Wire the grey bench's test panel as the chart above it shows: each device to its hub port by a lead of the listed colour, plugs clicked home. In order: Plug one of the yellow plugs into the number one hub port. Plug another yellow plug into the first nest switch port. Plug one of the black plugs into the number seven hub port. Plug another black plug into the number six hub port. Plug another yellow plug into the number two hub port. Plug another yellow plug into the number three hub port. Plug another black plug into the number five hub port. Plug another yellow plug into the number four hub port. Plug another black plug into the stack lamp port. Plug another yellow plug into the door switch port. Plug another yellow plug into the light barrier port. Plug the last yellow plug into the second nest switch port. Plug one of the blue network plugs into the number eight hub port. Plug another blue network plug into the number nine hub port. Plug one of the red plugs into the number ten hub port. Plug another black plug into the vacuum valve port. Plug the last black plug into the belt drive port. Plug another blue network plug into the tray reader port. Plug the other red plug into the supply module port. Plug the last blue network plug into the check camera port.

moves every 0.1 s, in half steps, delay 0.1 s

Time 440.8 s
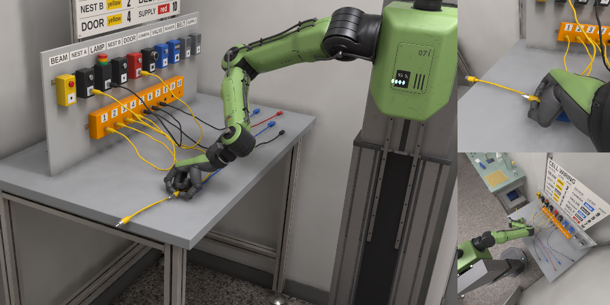C524 R477670561470588463419498558000t518538605i518562606m507543565r490541557e515597630

R499478502502502505500r500501499
R492458499504504512500
R484440496506508517500t502513492i503487493m500501499r500501499
R464428493506516524500t501508495i502491496m500501498r500501499
R443418494504524529500t501507496i501492496
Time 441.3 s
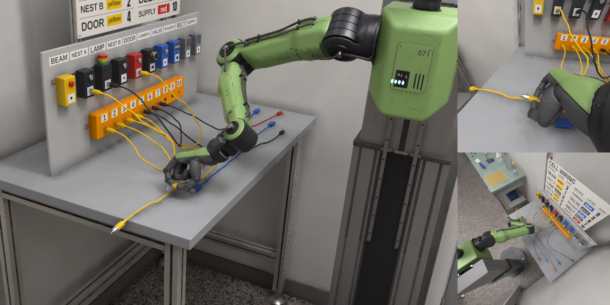C524 R474660561461586467422488562000t518538605i520561607m507545563r490543556e510592627

R423414495501534532500t501509495i500490495
R413412498497542531500t501511493i501489494
R408418502490546526500t501513492i502487493m500500501
R405424508487550523500t502515491i503485492
R406436512483552517500t502516490i503484491
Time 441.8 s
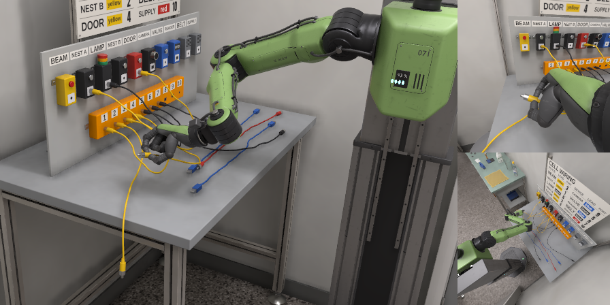C524 R453639561433573484452474584000t518538605i519561607m507545562r490543555e507597617

R410446514479554509500
R413456515477552504500
R418462519477550500500
R426468522474550495500
R434474523474548490500
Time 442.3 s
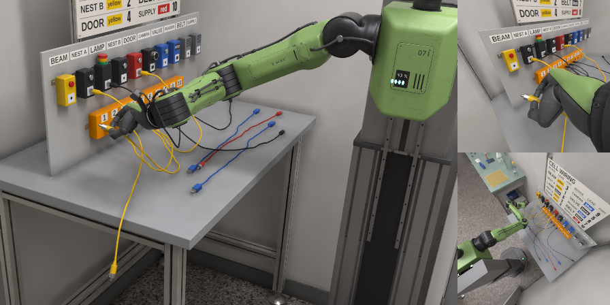C524 R428626567428569506501493600000t518538605i518561607m507545563r490543555e503603598

R442478523473546486500
R450480524472544483500
R462480529471542481500
R473480533472538479500
R485482535472534477500
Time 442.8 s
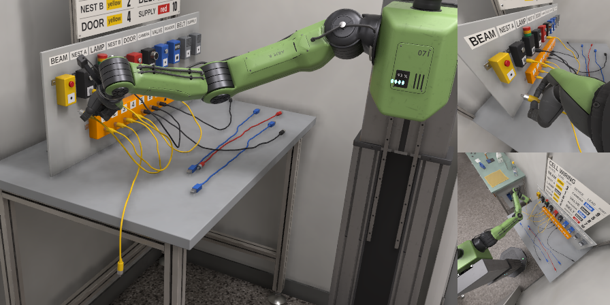C524 R418621573443581512537513592000t518538605i518561607m507545563r490543555e496593580

R492482538474530478500
R496486539477522481500
R496488541483512487500
R489496530492502497500t501515490i503485491
R483500517499496504500t501511494i502489494m500500499
